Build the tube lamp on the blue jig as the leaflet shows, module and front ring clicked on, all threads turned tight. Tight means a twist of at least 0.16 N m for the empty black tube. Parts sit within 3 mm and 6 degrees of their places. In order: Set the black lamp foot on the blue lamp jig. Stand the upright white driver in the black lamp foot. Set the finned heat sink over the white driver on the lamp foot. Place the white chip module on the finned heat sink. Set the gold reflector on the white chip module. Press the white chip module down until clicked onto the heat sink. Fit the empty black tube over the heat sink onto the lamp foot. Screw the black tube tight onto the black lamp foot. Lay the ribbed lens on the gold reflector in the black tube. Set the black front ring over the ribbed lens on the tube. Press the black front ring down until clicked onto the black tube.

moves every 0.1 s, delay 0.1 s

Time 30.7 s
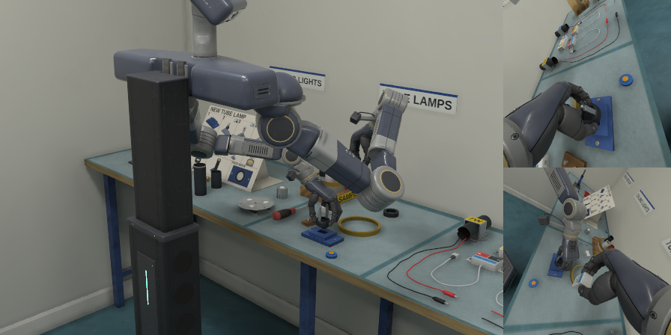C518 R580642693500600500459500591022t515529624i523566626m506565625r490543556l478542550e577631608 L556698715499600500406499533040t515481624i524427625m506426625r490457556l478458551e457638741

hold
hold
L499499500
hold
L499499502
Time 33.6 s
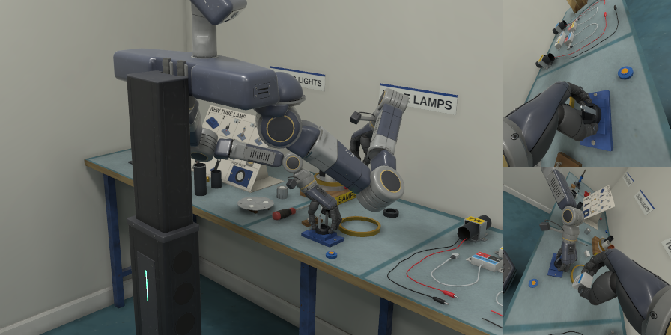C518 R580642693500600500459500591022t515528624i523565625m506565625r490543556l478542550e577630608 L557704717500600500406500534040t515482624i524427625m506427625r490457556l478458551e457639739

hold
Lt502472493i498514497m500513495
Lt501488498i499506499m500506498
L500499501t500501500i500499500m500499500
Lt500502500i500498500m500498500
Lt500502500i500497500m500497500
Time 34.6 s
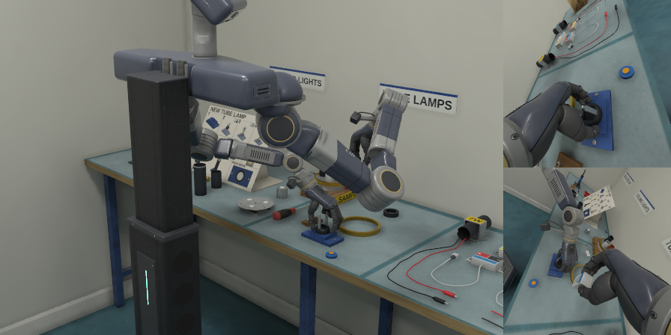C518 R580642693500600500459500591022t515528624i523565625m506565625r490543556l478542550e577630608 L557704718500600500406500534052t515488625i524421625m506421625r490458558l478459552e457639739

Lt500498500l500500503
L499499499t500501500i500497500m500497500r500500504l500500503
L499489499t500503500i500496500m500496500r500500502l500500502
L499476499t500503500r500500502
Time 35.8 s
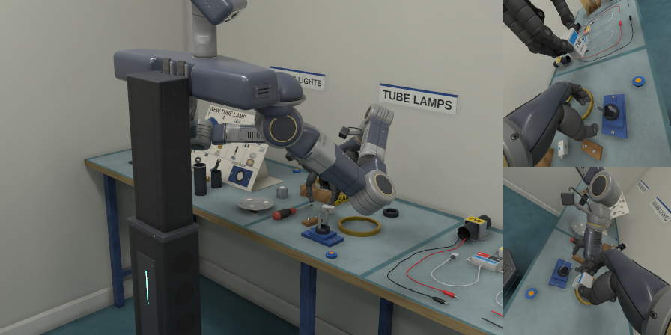C518 R571655702499600499449500586022t515528624i523565625m506565625r490543556l478542550e573635614 L555682724500600500404500527048t515483624i524420625m506420625r490460566l479461559e453633746

R469541528501488500500 L481504557500479500500i500499500m500499500e477500502
R474538523500490500500 L481505558500477500500e479502500
R483531514500494500500 L482506557500477500500e484503498
R493524505501497500500i499485495m500487495 L482507557501477500500e488502498
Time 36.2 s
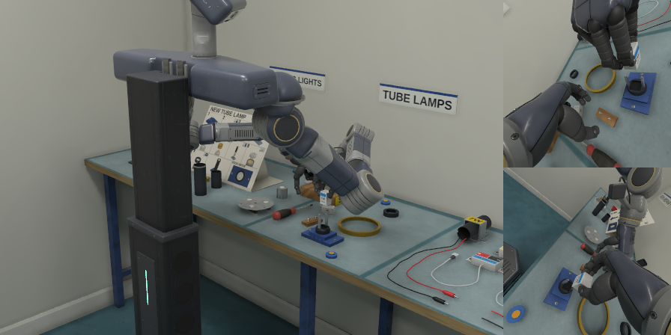C518 R556675716500600499432501574022t515528624i523565625m506565625r490543556l478542550e568639624 L546684751500600499400500493054t515487624i524419625m506419625r490460566l479461559e443633746

R499513500 L482506555501479500500e492500500
R500504498 L483506553501483500500e496498501
L486505545501487500500e500497502
R499499499 L489504532500492500500e502497503
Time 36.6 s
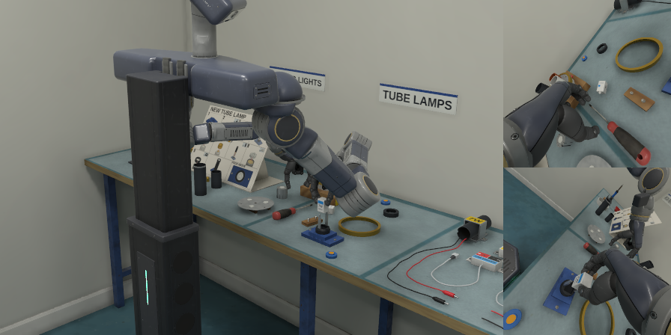C518 R556680717500600500431500573022t515528624i524565625m506566625r490543556l478542550e566640625 L538687776500600500407500464054t515488624i524419625m506419625r490460566l479461559e438633746

L494501517500496500500
L498499505
L500499499
hold
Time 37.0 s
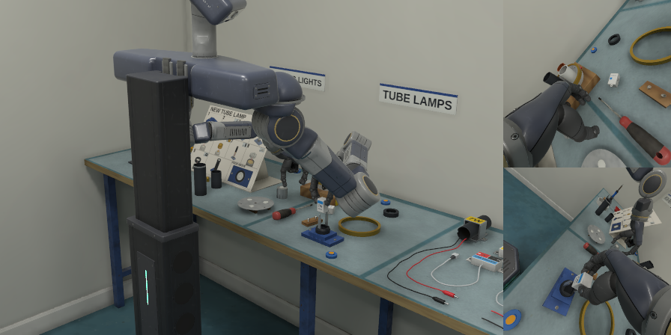C518 R555680717500600500431500573022t515528624i524565625m506566625r490543556l478542550e566641625 L536688783500600499409500459054t515488624i524419625m506419625r490460566l479461559e438633747

hold
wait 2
R500500498 L500499498
hold
L500499498
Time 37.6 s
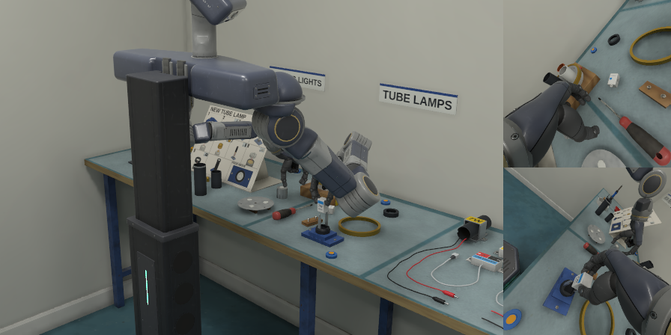C518 R556680717500600500431500573022t515528624i524565625m506566625r490543556l478542550e566641625 L536688783500600500409500459054t515488624i524419625m506419625r490460566l479461559e438633747

R500499499
hold
R500500500
R501502500
R501505501
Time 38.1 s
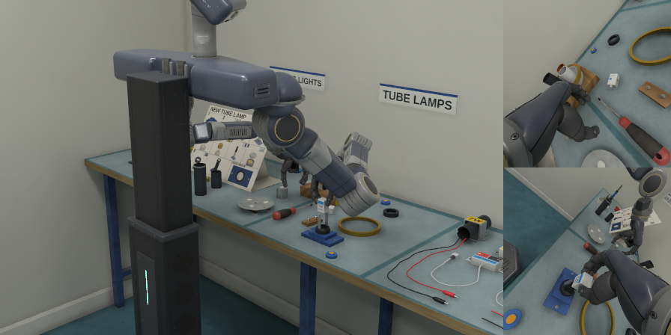C518 R556681717500600500431500573022t515528624i524565625m506566625r490543556l478542550e566641625 L536688782500600500409500459054t515488624i524419625m506419625r490460566l479461559e438633747

R500508500
R500511499
R500515499t504527490m499486494
R499518499
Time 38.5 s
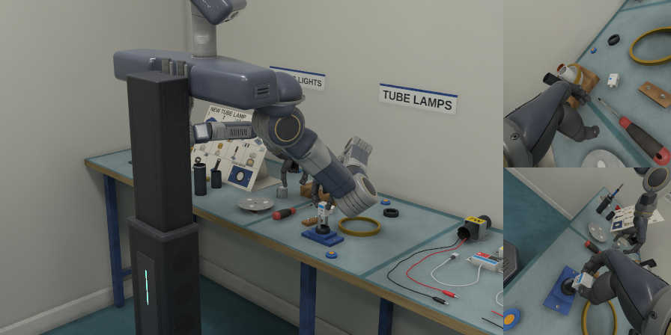C518 R556685717500600500431500573022t515528624i524565625m506566625r490543556l478542550e565641625 L536688782500600500409500459054t515488624i524419625m506419625r490460566l479461559e438633747

R499519498
R500515499
R500508499
hold
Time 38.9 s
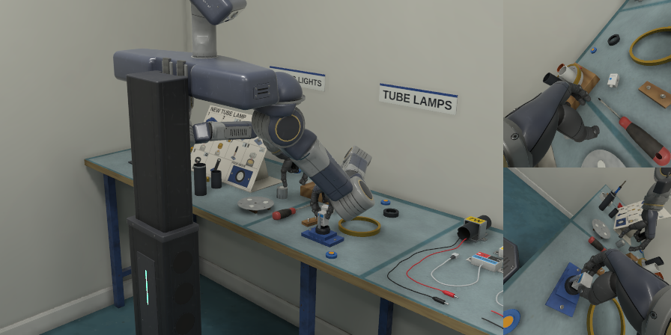C518 R556692717500600500431500573022t515528624i524565625m506565625r490543556l478542550e563643625 L536688782500600500409500459054t515488624i524419625m506419625r490460566l479461559e438633747

hold
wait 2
R500502499e502498500
R500504499e501498500
R500505498
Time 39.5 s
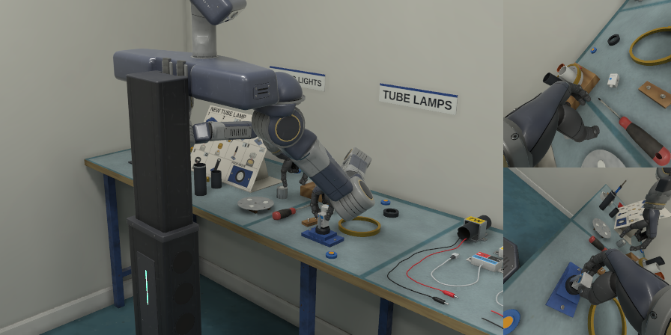C518 R556693717500600500431500573022t515528624i524565625m506565625r490543556l478542550e563643625 L536688782500600500409500459054t515488624i524419625m506419625r490460566l479461559e438633747

R499505498
R499505499
R499505499
hold
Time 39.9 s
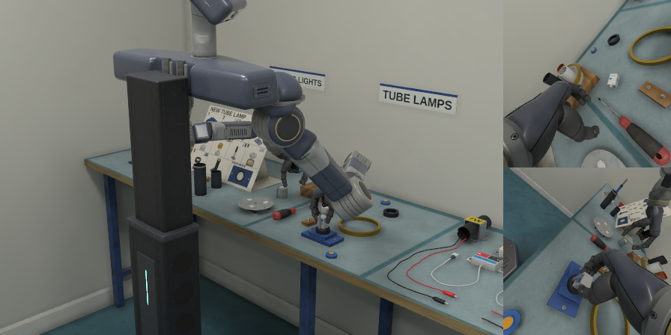C518 R556696717500600500431500573022t516528624i524565625m506565625r490543556l478542550e562644625 L536688782500600500409500459054t515488624i524419625m506419625r490460566l479461559e438633746

R500499499
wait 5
Rt502525492i498486496m500488496
Rt501511497i499494498m500494498
Rt500499500i500501500m500501500
Rt500498500i500502500m500502500
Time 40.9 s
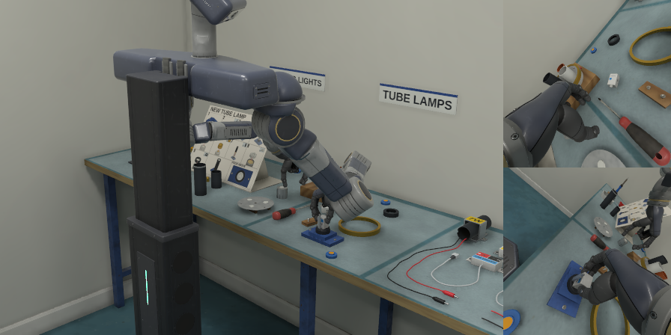C518 R556696717500600500431500573023t515528624i524565625m506565625r490543556l478542550e562644625 L536688782500600500409500459054t515488624i524419625m506419625r490460566l479461559e438633747

Rt500498500i500503500m500503500
Rt500497500i500504500m500504500
Rt500497500
Rt500497500i500502500r500499502l500499501
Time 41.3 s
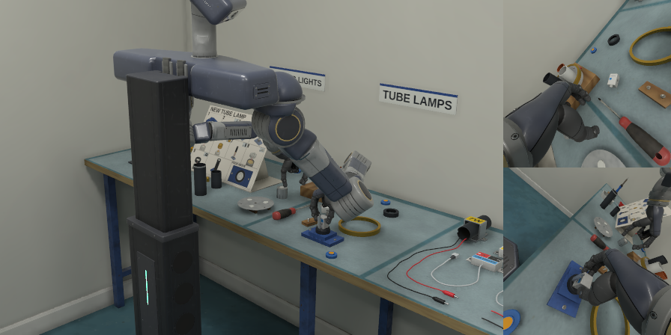C518 R556696717500600500431500573028t515525624i524568625m506568625r490543556l478542550e562644625 L536688782500600500409500459054t515488624i524419625m506419625r490460566l479461559e438633746

R499499499m500501500r500499504l500499503
R499490498t500496500i500504500m500504500l501498506 L496500509500497500500
R499478498r500499506l500499504 L492502524500493500500
R501471497500502500500 L488503539500488500500
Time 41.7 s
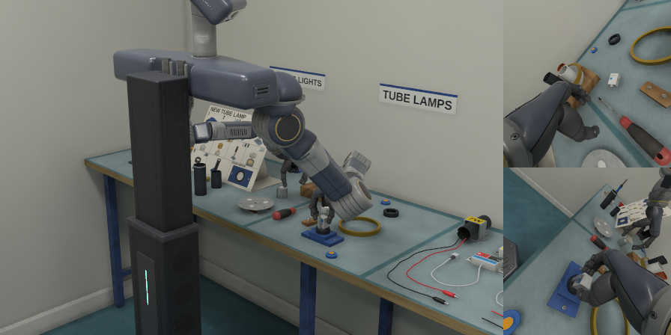C518 R556694717500600500431500573035t515522624i524571625m506571625r490542559l478541553e563644625 L536688784500600500410500457054t515488624i524419625m506419625r490460566l479461559e438633747

R503470495500503500500r500500503l500500502 L485505549500482500500
R510469487500506500500r500500502 L485506547501482500500e512492506
R518468476500511500500r500500502 L488508538501486500500e513492505
R524466468500516500500l501500502 L492512524501491500500
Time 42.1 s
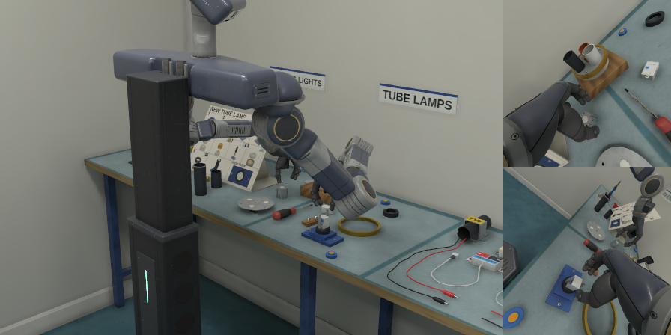C518 R558681715500600500435500576040t515519624i524575625m506574626r490541564l478540557e565642622 L530691804500600499422500438054t515488624i524419625m506419625r490460566l479461559e442630748

R527463464500520500500 L496517509501496500500
R529462462500523500500r500499501e501500469 L499514500
R529463462500523500500l500499501e502498472
R528465463500521500500e502497477 L499500499
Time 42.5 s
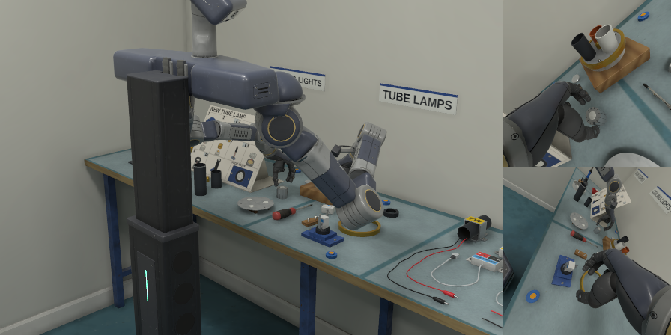C518 R570665700501600501460500592040t515519624i524575625m506574626r490541565l479540559e565643608 L528697810500600500427500432054t515488624i524419625m506419625r490460566l479461559e446630748

R527466465500519500500e504494481
R523471471499514500500
R517478478499509500500 L500499499
R509487487
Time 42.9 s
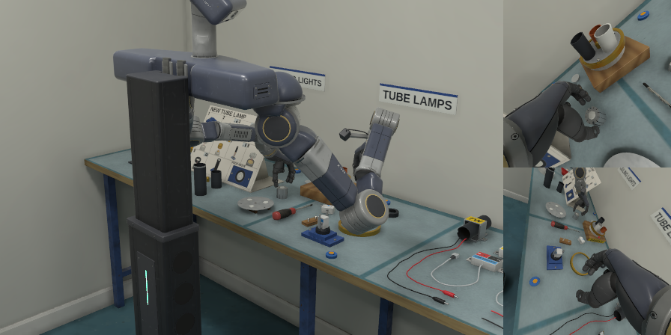C518 R582651685501600501488499599040t515519624i524575625m506574626r490540566l478539559e566642599 L528697810500600500427500432054t515488624i524419625m506419625r490460566l479461559e446631748

R503495495500501500500
hold
hold
R499500499
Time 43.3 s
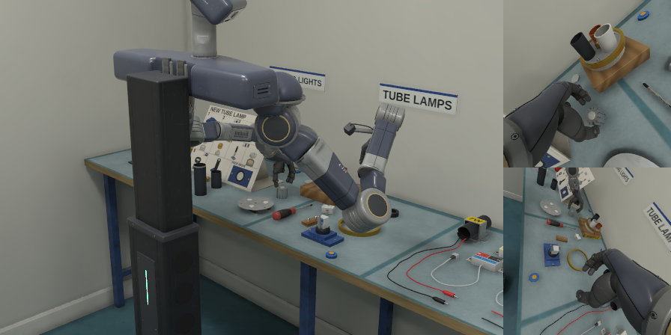C518 R585648682501600501492500600040t515519624i524575625m506574626r490540566l478539559e567641597 L528697810500600500427500432054t515488624i524419625m506419625r490460566l479461559e446631748

hold
L499502500
L498510502
L497518503
L498519501
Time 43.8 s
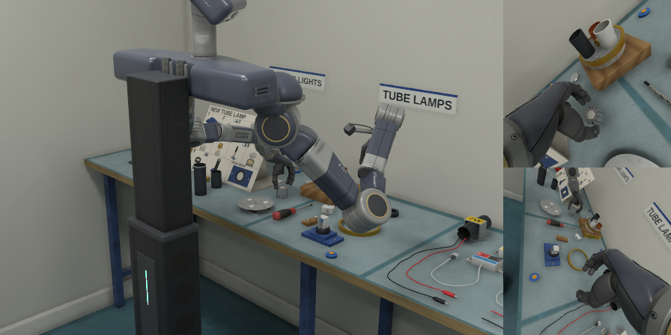C518 R585648682501600500492500600040t515519624i524575625m506574626r490540566l478539559e567641597 L528700811500600500427500432054t515488624i524419625m506419625r490460566l479461559e447631748

L499514499500499500500
L499507499
L499501499500500500500
hold
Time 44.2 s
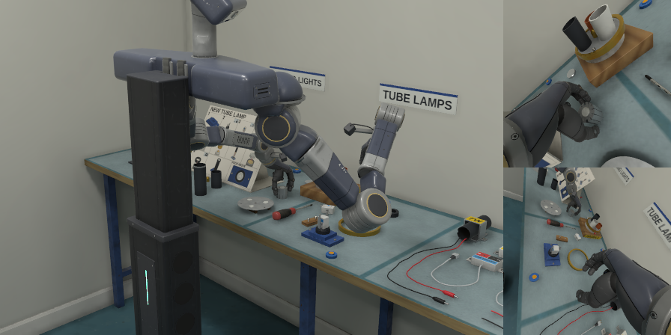C518 R585648682501600500492500600040t515519624i524575625m506574626r490540566l478539559e567641597 L527706812500600500427500431054t515488624i524419625m506419625r490460566l479461559e450632746

Lt500494500i500506500m500506500
Lt500488500i500512500m500512500
Lt500488500i500512500m500512500
Lt500489500i500512500m500512500
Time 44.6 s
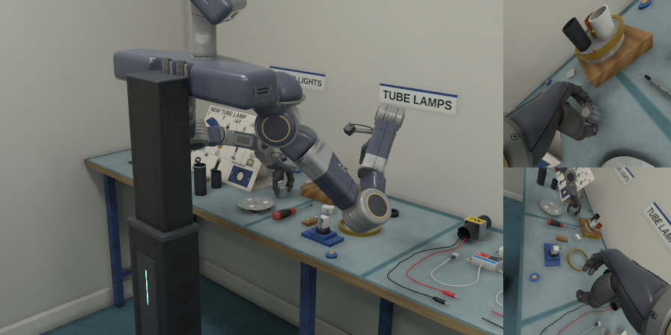C518 R585648682501600500492500600040t515519624i524575625m506574626r490540566l478539559e567641597 L527706812500600500427500431039t515480625i524426625m506426625r490460566l479461559e450632746

Lt500493499i499502500m500503499r500500499
Lt502479495i499507498m499508497r500500497l500499498
Lt502473492i498508497m499509496l501500497
Lt502472491i499513496m499514495r500500497
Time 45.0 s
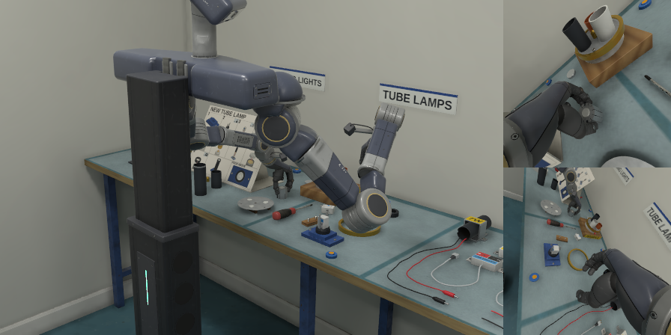C518 R585648682501600500492500600040t515519624i524575625m506574626r490540566l478539559e567641597 L527706812500600500427500431035t515479625i524429626m506428626r490460565l479461558e450632746

Lt502474492i498515496m500515495r500500497l501499498
Lr500500497l501500498
Li498514497r500500497l500500498
Lt501474492r500500497l500500498
hold
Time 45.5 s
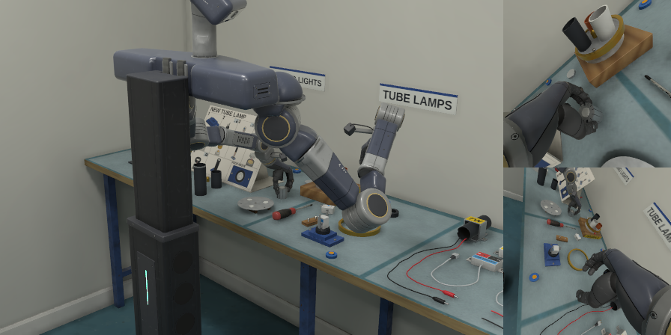C518 R585648682501600500492500600040t515519624i524575625m506574626r490540566l478539559e567641597 L527706812500600500427500431034t516478624i524429625m506428625r490460561l479461555e450632746

Lr500499497l500499498
hold
L499487499
L500470498r499499499l500499499
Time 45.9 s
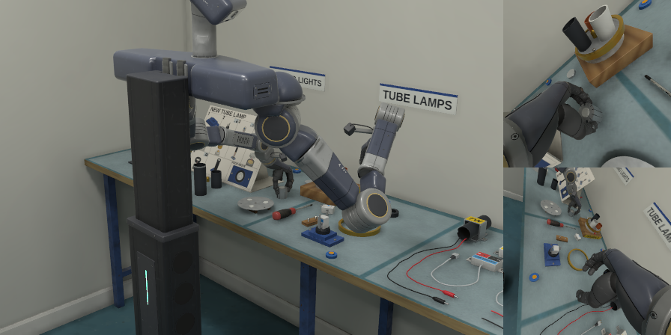C518 R585648682501600500492500600040t515519624i524575625m506574626r490540566l478539559e567641597 L527705812500600500427500431034t515478624i524429625m506428625r490459558l479460552e450632746

L501455493500499500500t502473492e484488509
L503450484500498500500t502471491i498515496m500515495l500499499e483487509
L508457469500497500500t503467489i498517496m500517494r500499499e485493505
L513468453500497500500t503464487i498518495m499519493e491501500
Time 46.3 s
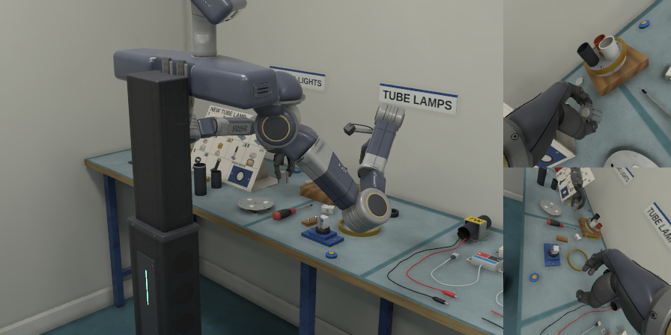C518 R585648682501600500492500600040t515519624i524575625m506574626r490540566l478539559e567641597 L529687807500600500429500430034t515478624i524429625m506428625r490458557l478459551e443629749

L517478444499497500500m499519493r500499499e497506496
L518485439499497500500r500499499e504508495
L518490437500497500500e510510494
L518493437500497500500e515510493
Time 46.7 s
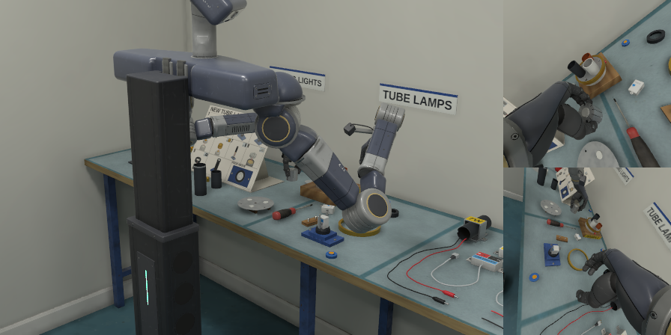C518 R585648682501600500492500600040t515519624i524575625m506574626r490540566l478539559e567641597 L536678782500600500432500427034t515478624i524430625m506428625r490457556l478458551e440631748

L518495437499496500500e521509493
L518496438499496500500e526508492
L518497438500497500500e530507491
L518498437500497500500e534505490
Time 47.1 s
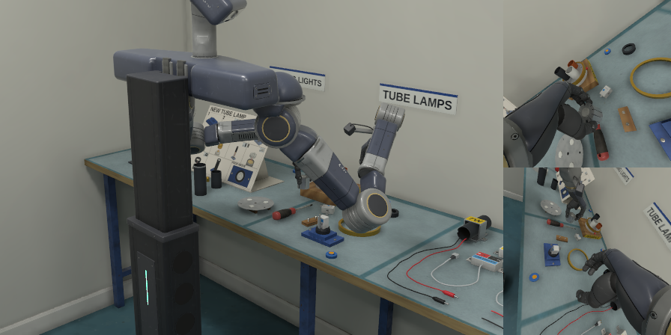C518 R585648682501600500492500600040t515519624i524575625m506574626r490540566l478539559e567641597 L545676755501600500437500423034t515478624i524430625m506428625r490457556l478458551e447635744

L518499437500497500500e537504488
L518499438500497500500e540503485
L516501444e537502484
L513503453499498500500e531501484
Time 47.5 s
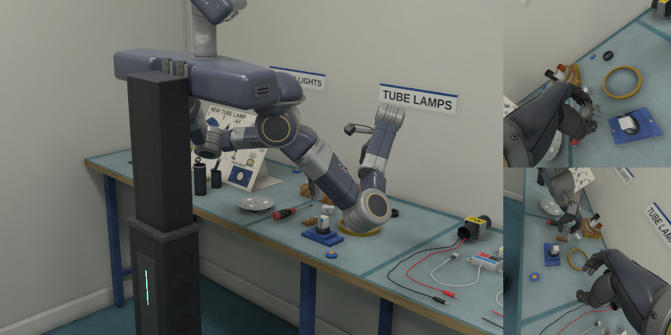C518 R585648682501600500492500600040t515519624i524575625m506574626r490540566l478539559e567641597 L553676728500600500440501420034t515478624i524430625m506428625r490457556l478458551e463638739

L508508469
L503514486
L500511496
L498504499
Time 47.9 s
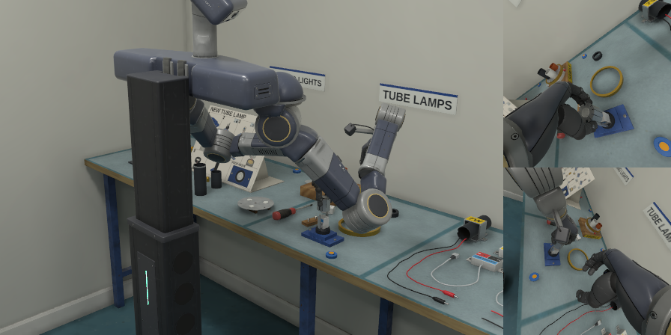C518 R585648682501600501492500600040t515519624i524575625m506574626r490540566l478539559e567641597 L557681717500600500441500419034t515478624i524430625m506428625r490457556l478458551e472639733

L498500500500500500500
hold
hold
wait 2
L498498502
